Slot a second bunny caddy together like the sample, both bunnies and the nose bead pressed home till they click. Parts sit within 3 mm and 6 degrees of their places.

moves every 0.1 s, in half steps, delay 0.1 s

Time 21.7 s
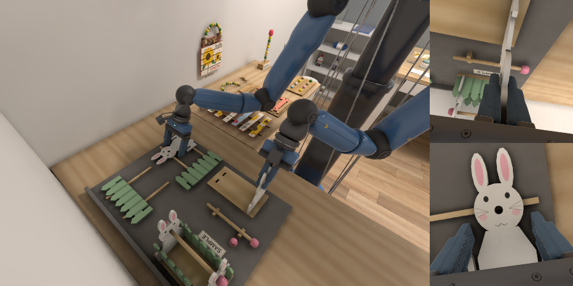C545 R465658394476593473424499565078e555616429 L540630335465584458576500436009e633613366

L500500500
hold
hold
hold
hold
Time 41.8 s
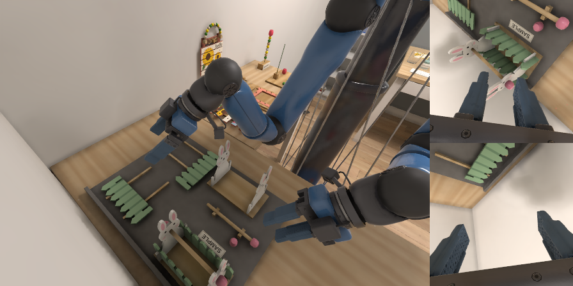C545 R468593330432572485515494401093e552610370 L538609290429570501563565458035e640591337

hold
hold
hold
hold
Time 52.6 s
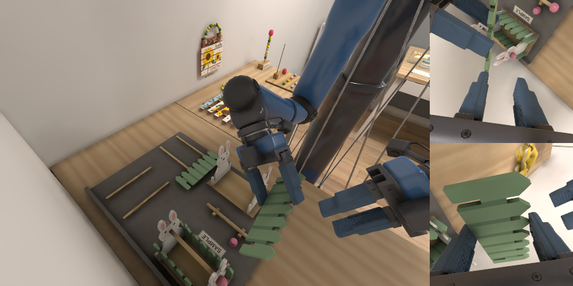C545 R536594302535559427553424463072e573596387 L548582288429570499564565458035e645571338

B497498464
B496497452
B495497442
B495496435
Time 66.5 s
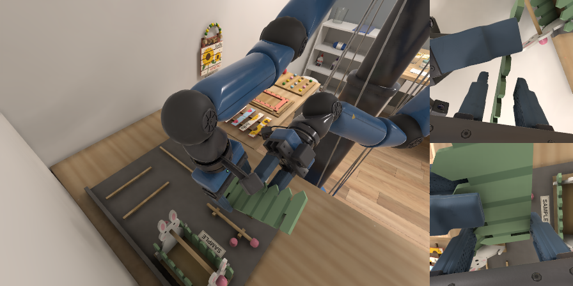C545 R517600311541591508444532423072e539541371 L525589302439540431568571481036e635592358

L500500500500500500464
hold
hold
hold
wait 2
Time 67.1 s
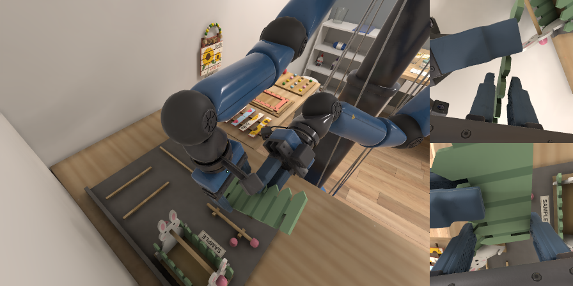C545 R517600311541591508444532423072e539541371 L525589302439540431568571481006e635592358

hold
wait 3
R500500500500500500513
hold
hold
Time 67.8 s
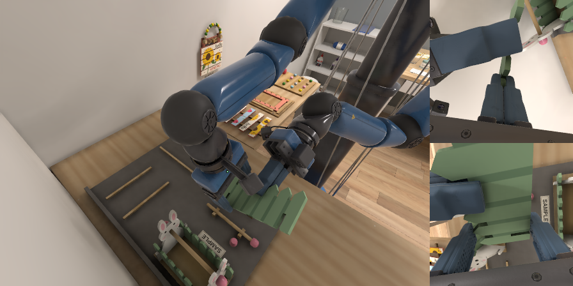C545 R517600311541591508444532423072e539541371 L525589302439540431568571481005e635592358

hold
hold
hold
R498492500 L500502502504496499500
R494484499 L501510506512492497500
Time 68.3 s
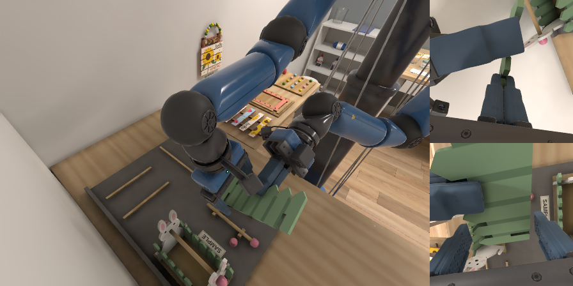C545 R517600311541591508444532423085e539541371 L525589302439540431568571481005e634591358

R477476497492492502500 L500528518526486496500
R454474497478480503500 L494552534543478492500
R430480498465472510500 L487566548555472489500
R410490503456468521500 L483572559559472488500
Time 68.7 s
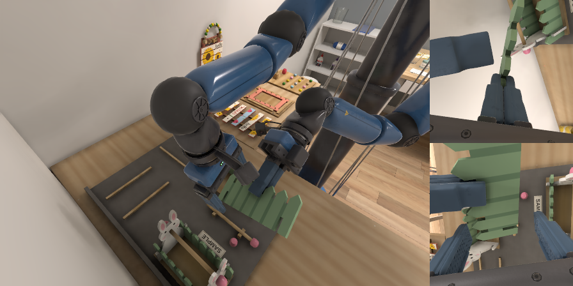C545 R509595310538592502452522415085e535539373 L524598307450559436572569508005e626588358

R418502501458474524500 L483574566561472488500
R444512491470486521500 L484574570560474486500
R472512484485494514500 L488572571560478484500
R489506490 L492570570560478484500
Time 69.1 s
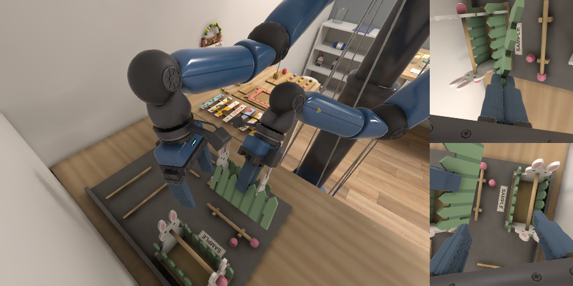C545 R494596309524595482465491407085e533546378 L520614322469587461572548550005e614581356

L496566569557480482500
L500562568555482481500
L504550559545486483500
L508534541530490489500
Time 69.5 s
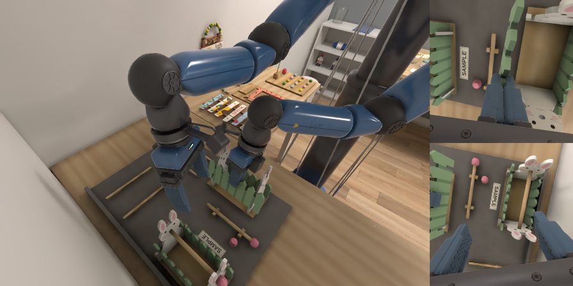C545 R494597308523596482466490407085e533546378 L520629337486599497566511574005e605574353

L507520521515494494500
L504508507506498499500
hold
hold
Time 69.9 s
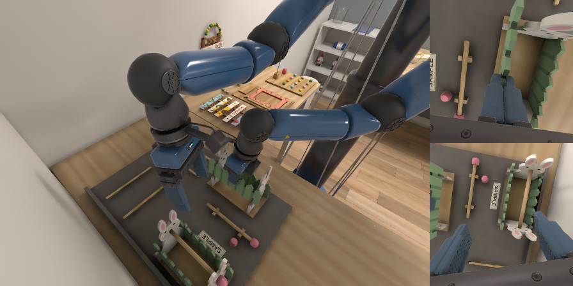C545 R493597308523596482466490407085e533546378 L521633341490599508564500577005e605573352

hold
L502504500
L502510500500502498500
L502510500
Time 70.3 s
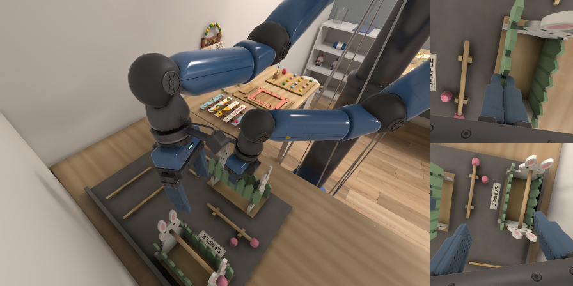C545 R493597308523596482466491407085e533546378 L521633341490599508564500577005e605573352

L500508500
L500510500
L500512502
L500516502
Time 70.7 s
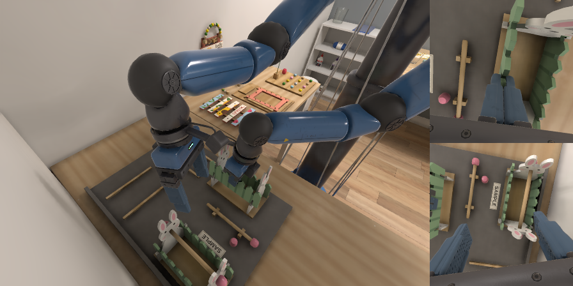C545 R493597308523596482465490407085e533546378 L521636341491599508565500576005e604573352

L502522500
L500528500
L500530500
L500530500
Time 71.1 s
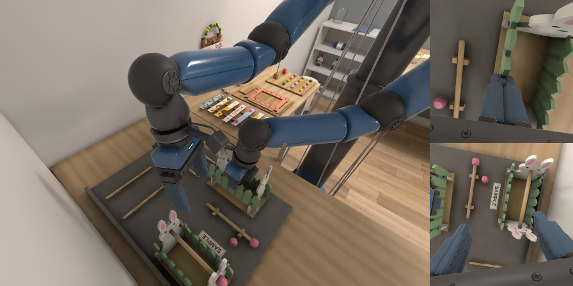C545 R493597308523596482465490407085e533546378 L521641341491599508565500576005e603572352

L500528500
L500522500
L500514500
L502506500
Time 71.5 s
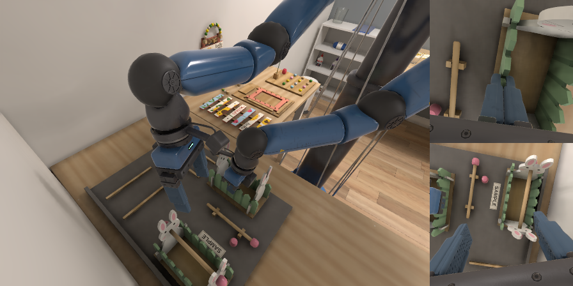C545 R493597308523596482465490407085e533546378 L521647341491599508565500576005e602571352

L500502500
hold
hold
hold
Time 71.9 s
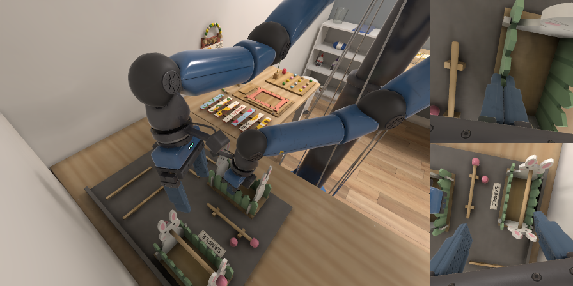C545 R494597308523596482466490407085e533546378 L521648341491599508565500576005e602571352

R500500500498500500460 L500500500500500500537
hold
hold
hold
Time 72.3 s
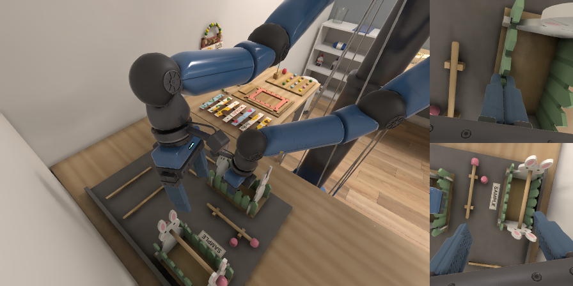C545 R494597308523595481466490407069e533547379 L521648341491599508565500576006e602571352

hold
hold
hold
hold
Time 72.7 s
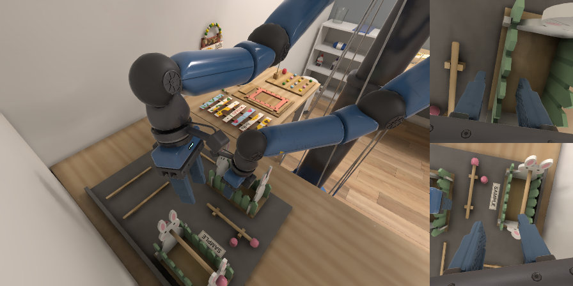C545 R493597308523595481466490407045e533547379 L521648341491599508565500576042e602571352

L502492500
L502478500
L496454493502498500500
L485426479503498497500
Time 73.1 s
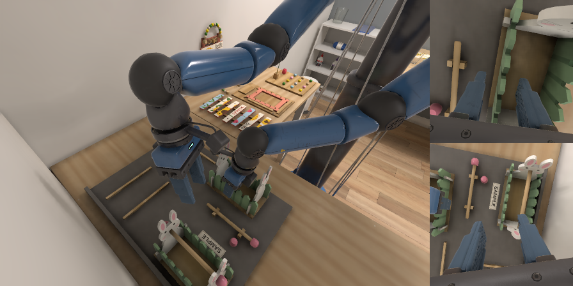C545 R494597308523595481466490407045e533547379 L521643341491599508564500577042e603571352

L486420452506496499500
L501434419509494502500
L530466402512492505500
L559498402511494512500
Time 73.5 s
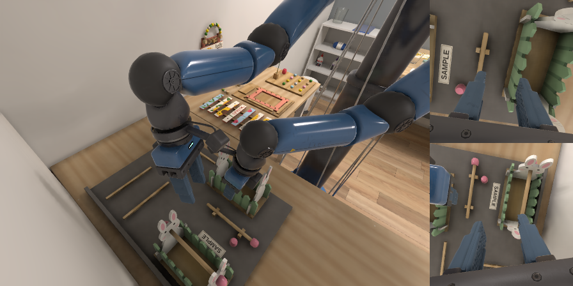C545 R493597308523595481465490407045e533547379 L521629325489598514561496579042e603569343

R506504499500498502500 L579524409508496517500
R514516499497494505500 L588536420507498521500
R524536498493488512500 L592540429507498523500
R538560495488480519500 L593542435506500525500
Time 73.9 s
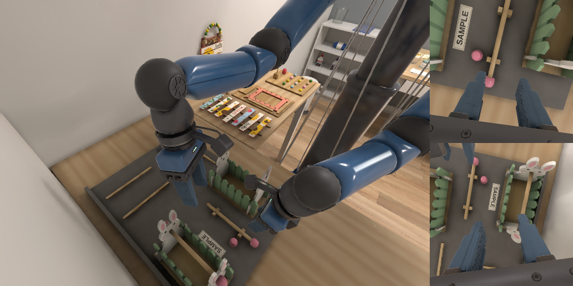C545 R496601307520596479471486405045e536552380 L540636307474594520560500580042e622582338

R550576494485474524500 L592542439505500532500
R556582495487470530500 L587538444506500535500
R559584496490466537500 L570526459504500534500
R558582501498464542500 L543510475501498529500
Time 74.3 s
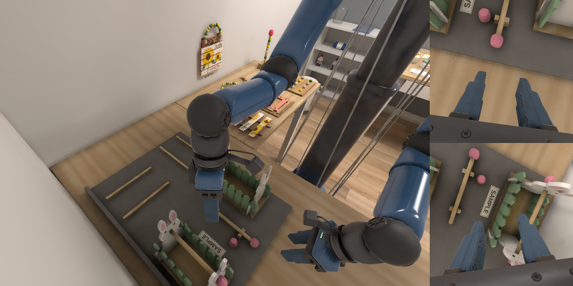C545 R508619306503596473497473404045e551571387 L558643295451584524558511580042e641590339

R556578503504464542500 L520502489500498518500
R552578502512466542500 L505500497
R545580500518468541500
R540580497519468537500
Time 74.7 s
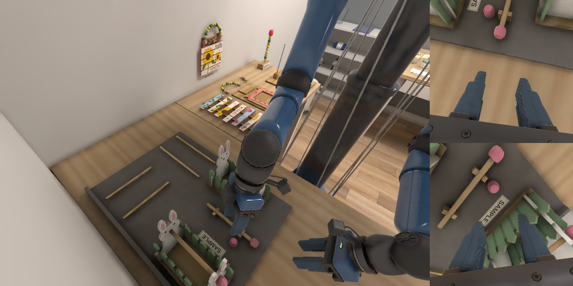C545 R519636307479595479530486406045e565580391 L561644293444580523556516581042e645591340

R530568497515474529500
R516546496510482518500
R506524499504490509500
R502508500501496504500
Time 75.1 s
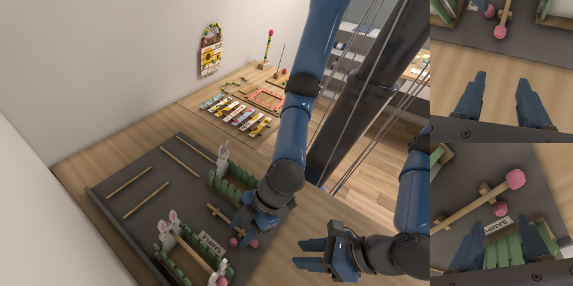C545 R524647306467593483545499411045e570581390 L561644293444580523557516581042e645591340

hold
hold
hold
R498504500
R496512499
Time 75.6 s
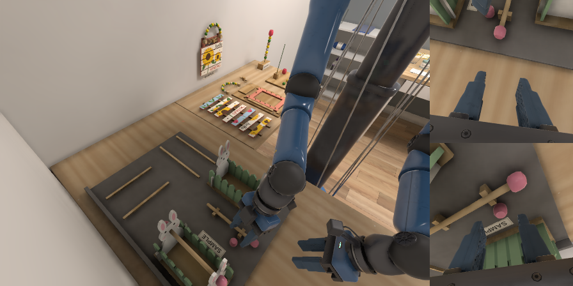C545 R524647306466593483545500411045e570580390 L560644293444580523557516581042e645591340

R491522496
R486532495
R484538494
R486536493
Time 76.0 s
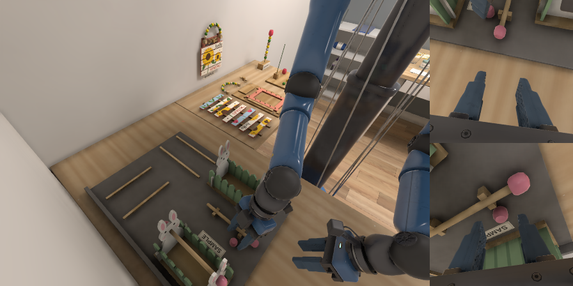C545 R521654305466593483545500411045e568577386 L560644293444580523557516581042e645591340

R492526494
R495516497
hold
hold
